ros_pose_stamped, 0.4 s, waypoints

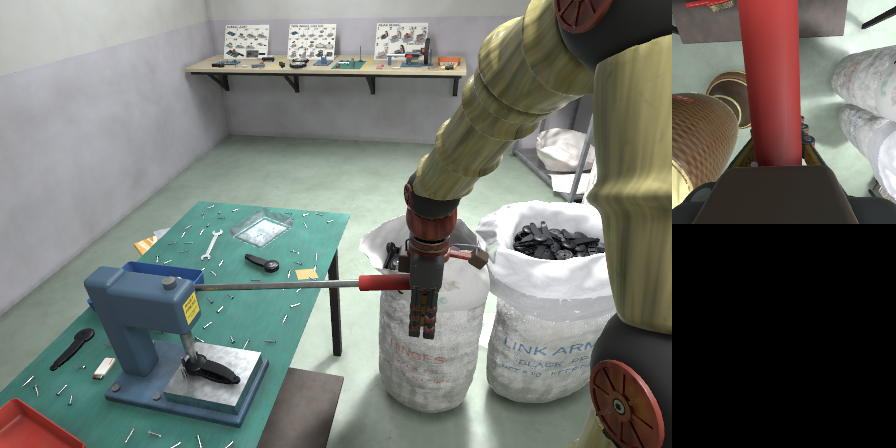R 320 -320 954, 0 -3 -100, 33 -94 2, 18. Base. Camera 124 233 1532, 48 -70 -53, -84 -55 -4
pose: {position: {x: 0.3202, y: -0.3203, z: 0.9537}, orientation: {x: 0.986, y: 0.168, z: -0.002, w: 0.013}}
gripper: {position: 0.0175}
base: {forward: 0.0000, left: 0.0000, turn_left: 0.000}

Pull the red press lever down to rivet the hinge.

pose: {position: {x: 0.3210, y: -0.3215, z: 0.9518}, orientation: {x: 0.986, y: 0.167, z: 0.001, w: 0.012}}
